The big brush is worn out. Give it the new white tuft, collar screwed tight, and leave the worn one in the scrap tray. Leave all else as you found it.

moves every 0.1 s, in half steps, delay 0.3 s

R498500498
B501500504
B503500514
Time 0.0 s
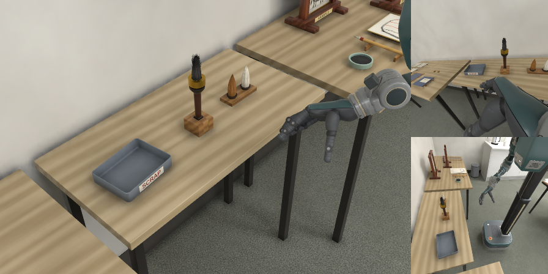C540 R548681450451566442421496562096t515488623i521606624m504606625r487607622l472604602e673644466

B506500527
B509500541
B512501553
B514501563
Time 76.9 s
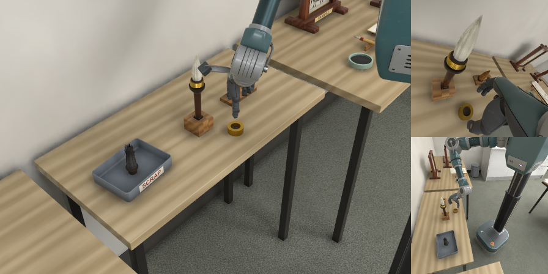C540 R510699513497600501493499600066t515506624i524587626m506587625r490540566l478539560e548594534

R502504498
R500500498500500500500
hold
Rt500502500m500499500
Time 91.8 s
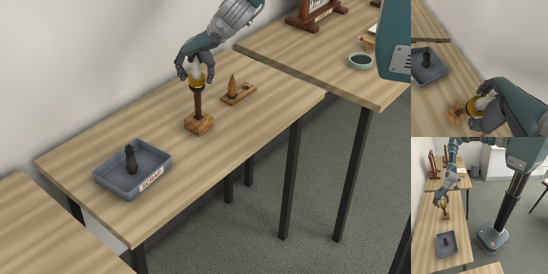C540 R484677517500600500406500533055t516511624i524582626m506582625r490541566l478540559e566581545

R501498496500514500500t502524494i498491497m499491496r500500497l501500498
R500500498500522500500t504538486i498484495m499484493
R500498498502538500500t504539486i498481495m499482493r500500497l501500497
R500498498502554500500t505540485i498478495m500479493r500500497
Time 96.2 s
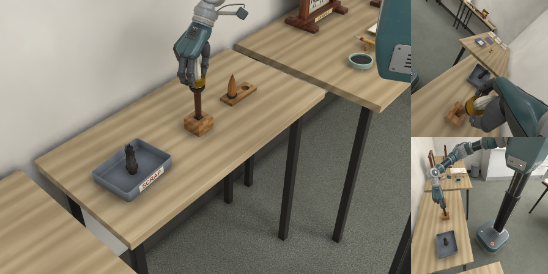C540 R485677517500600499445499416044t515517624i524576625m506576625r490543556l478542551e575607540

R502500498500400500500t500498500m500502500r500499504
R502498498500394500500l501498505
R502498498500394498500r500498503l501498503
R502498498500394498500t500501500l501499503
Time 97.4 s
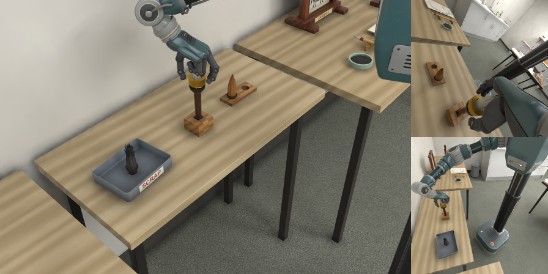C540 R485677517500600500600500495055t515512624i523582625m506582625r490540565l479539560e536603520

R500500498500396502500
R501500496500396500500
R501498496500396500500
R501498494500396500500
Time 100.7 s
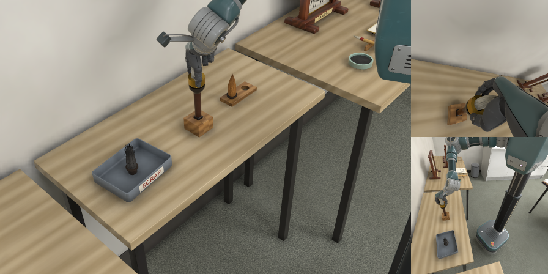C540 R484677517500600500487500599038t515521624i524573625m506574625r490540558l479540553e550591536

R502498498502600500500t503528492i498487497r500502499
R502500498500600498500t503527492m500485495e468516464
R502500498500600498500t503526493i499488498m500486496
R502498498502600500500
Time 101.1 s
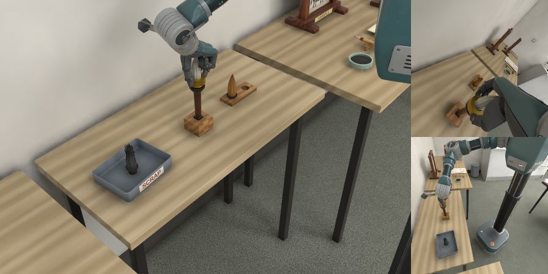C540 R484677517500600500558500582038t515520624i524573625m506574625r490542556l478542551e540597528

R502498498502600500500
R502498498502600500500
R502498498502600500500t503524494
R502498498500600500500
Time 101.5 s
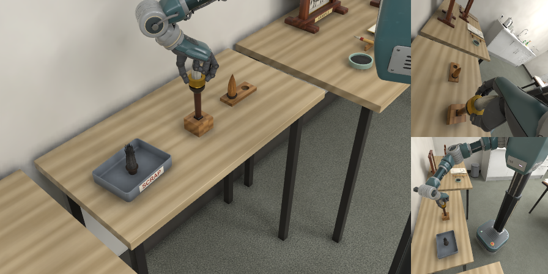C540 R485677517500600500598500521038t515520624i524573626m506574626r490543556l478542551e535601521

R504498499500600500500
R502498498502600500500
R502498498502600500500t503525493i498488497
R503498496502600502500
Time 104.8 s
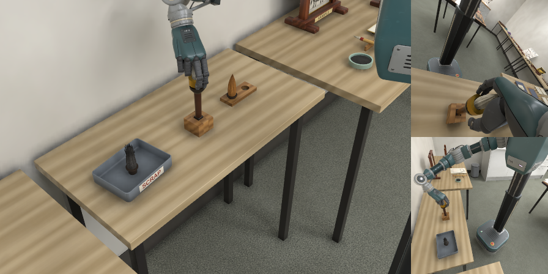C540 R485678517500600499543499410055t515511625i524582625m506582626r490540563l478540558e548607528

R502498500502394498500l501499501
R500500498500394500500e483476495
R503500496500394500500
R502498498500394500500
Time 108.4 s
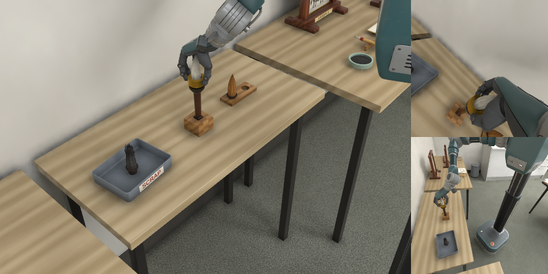C540 R485678517500600499421500561038t514521624i524574625m506574625r491540562l479539557e562585543

R500498500502602498500t505536487i496481495m500481493r500501497l500500498
R502498500500602498500t505534488i497482495m500482494r500501498l500500498
R502498500500602498500t504532490i498483496m500483495l500501498
R502498500502602498500t504531490m500484495r500501499
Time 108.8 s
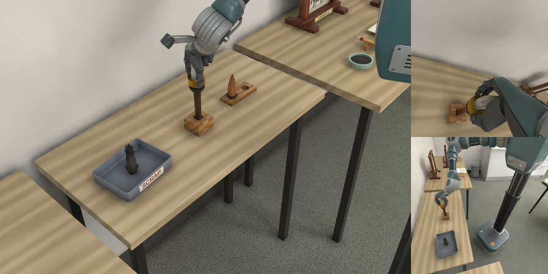C540 R484678517499600500478500598038t515521624i525573625m505573625r490540559l479540554e550591536

R502498498502600500500t503530491i498484496l500501499
R502498498502600500500r500501499l500501499e467514466
R502498498500600500500t503529491m501485495r499501499
R500498498500600500500i497485496r499501499e476510474
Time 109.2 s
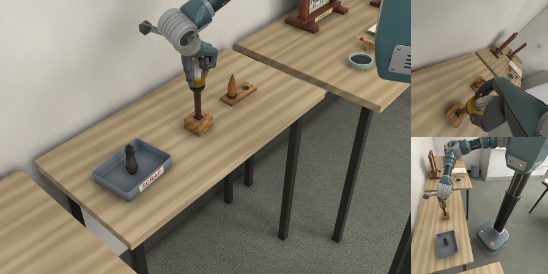C540 R484678517500600500551500586038t515520624i524573625m505573626r490541557l479541552e540598527

R502498498500600500500i497484496
R502496498502600500500t504531490m500484494r500501500
R502498498502600500500t504533490i498483496m499483494
R502498498500598500500
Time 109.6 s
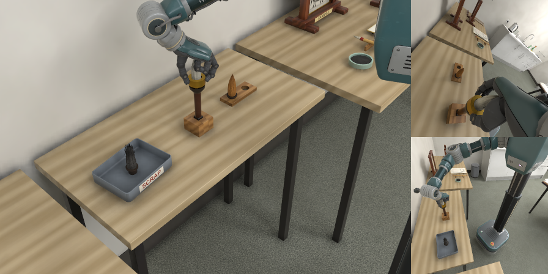C540 R485678517500600500595500530038t515520624i524573625m506573626r490542556l478542551e535601521

R502496498500590500500
R502496498502580500500
R503496496502570500500
R503496496500560500500
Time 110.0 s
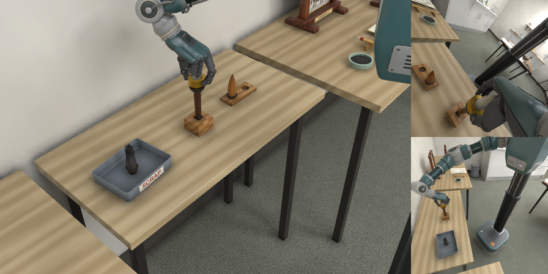C540 R485678517500600500591500458038t515520624i524573625m505573625r490543556l478542551e537604521

R500496498500552502500
R500496498502546502500t509532490
R501496496502540500500
R500496498500534500500t512532491
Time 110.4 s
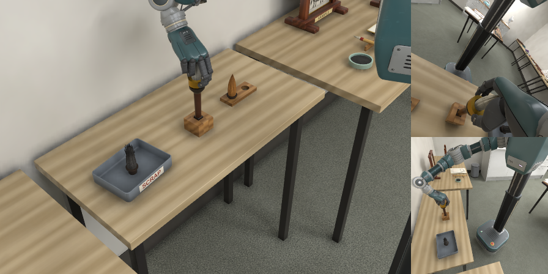C540 R485678517501600500557499418038t511520624i525573625m506574626r490543556l478542551e544606526

R498496498500528502500
R500496498502522502500
R500496498502514500500t514530491i496484496
R500496498
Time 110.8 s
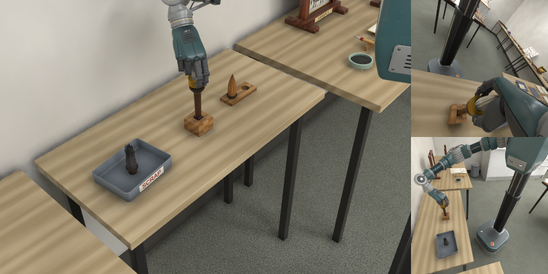C540 R485678517501600500531499405038t509521624i525573625m506574626r490543556l478542551e550607530

Rt518529491i496486496m499483494
R500496498500504502500m499484495
Rt519529492
Rt514522495i497489498m499488497
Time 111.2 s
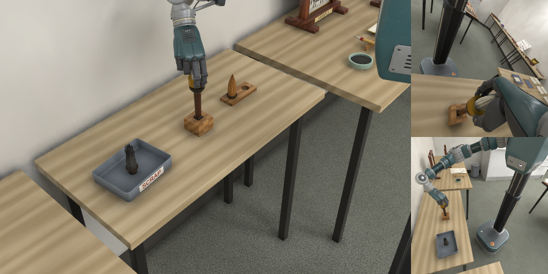C540 R485678517501600500523500403037t508521624i525572625m506574626r490543556l478542551e553607531

Rt504508499i499496499m500496499
R504494499t499500500i501500500m500501500
Rt499499500i500501500m500501500
Rt500498500i500501500m500501500
Rt501498500i500502500m500502500
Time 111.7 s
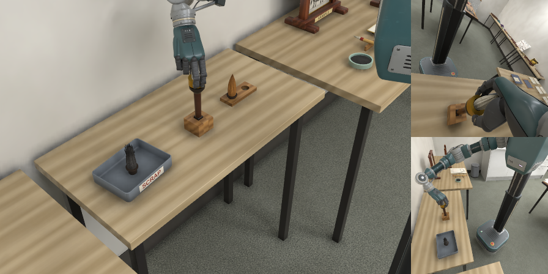C540 R485678517500600500522500403039t509520624i525573625m506574626r490543556l478542551e553607532

Rt502494500i500505500m500505500r500499501l500499501
Rt504490500i499510500m500510499r500500503
Rt504489500i499511500m500511499r500499504l501498505
Rt504494500i499507500m500506500r500498507l501499504
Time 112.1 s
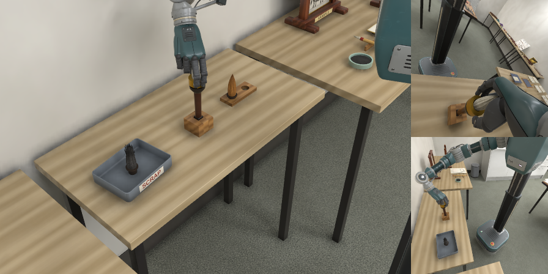C540 R485677517500600500521500402044t508517624i525576626m506577626r490543556l478542551e554607532

Rl501498504
Rr500499505l500500504
Rt501500500r500500502
Rr500500502l500500502
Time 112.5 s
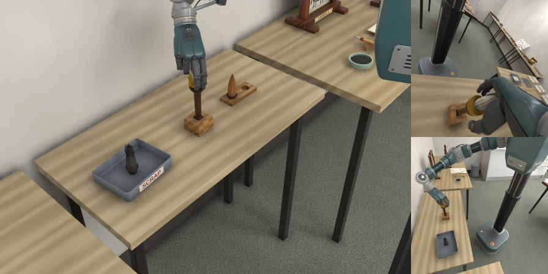C540 R485677517500600500521500402066t513506624i524587626m506588625r490541561l479540555e554607532

hold
R500496498
R500488498500498500500
R501474496500492500500
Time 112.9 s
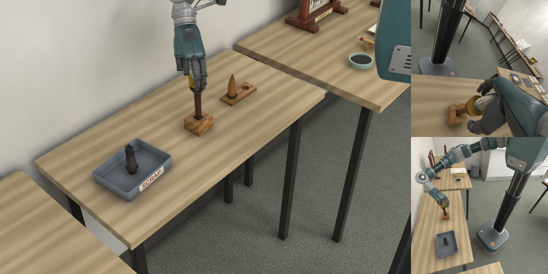C540 R485677517500600500521500402066t515506624i524588626m506588626r490540566l478539559e554607532

R503450496500480500500
R502428498502468500500
R500410498500460500500
R501406496500454498500
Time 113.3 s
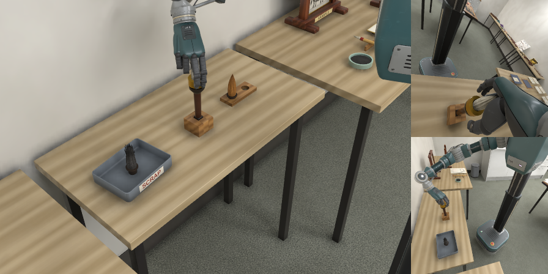C540 R485675517500600500523500403066t515506624i524588626m506588626r490540566l478539559e553606532

R503416494502448498500
R510434492505442497500e467454494
R517460487509430493500e463442492
R522482481516420493500e461434489
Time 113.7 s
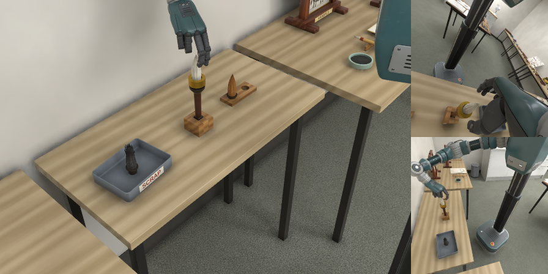C540 R485658517500600500549500413066t515506624i524588626m506588626r490540566l478539559e549599533

R526492480517414493500e465428490
R528492480519410493500e470424489
R530492481521410498500e474416487
R532494481524412502500
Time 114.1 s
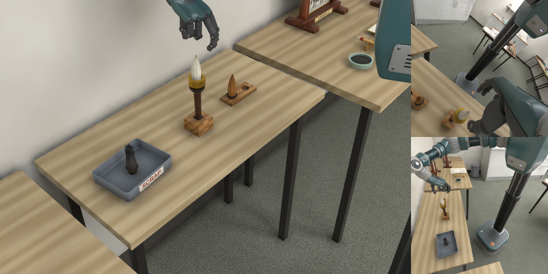C540 R488648515501600507585503448066t515506624i524588626m506588626r490540566l478539559e542587532

R535496484529414507500
R535498484532416514500e499448496
R531494485531422518500
R529494485529428519500
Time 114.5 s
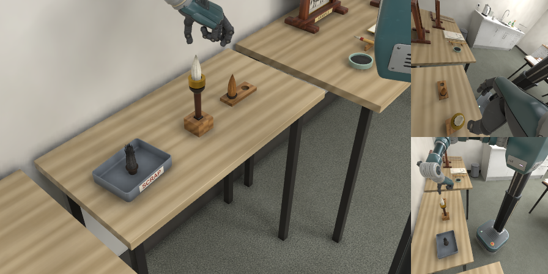C540 R493647512493597522599505512066t515506624i524588626m506588626r490540566l478539559e538571531

R527496486523436518500
R522498490520446516500e512502510
R516498491518458513500e508504510
R514498492515468509500e505504505
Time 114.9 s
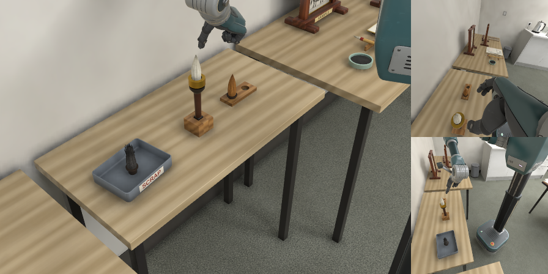C540 R498646510465588532575506566066t515506624i524588626m506588626r490540566l478539559e538563531

R509498493509478506500e504498503
R505498495506488503500e503496505
hold
hold
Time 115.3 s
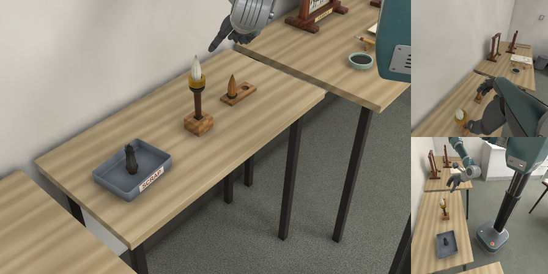C540 R501645509447580528548502588066t515506624i524588626m506588626r490540566l478539559e540563532

hold
hold
hold
hold
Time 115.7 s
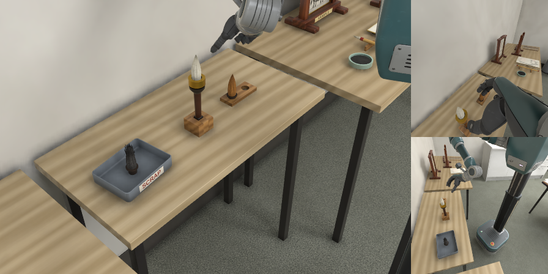C540 R502645508444579527543500590066t515506624i524588626m506588626r490540566l478539559e540563532

hold
hold
hold
hold
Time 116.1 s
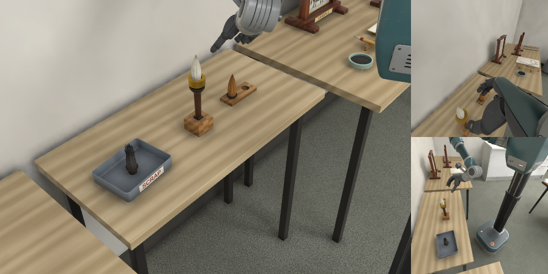C540 R502645508444579527543500590066t515506624i524588626m506588626r490540566l478539559e540563532

hold
hold
hold
hold
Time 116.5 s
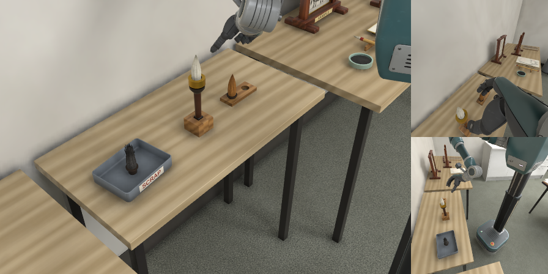C540 R502645508444579527543500590066t515506624i524588626m506588626r490540566l478539559e540563532

done
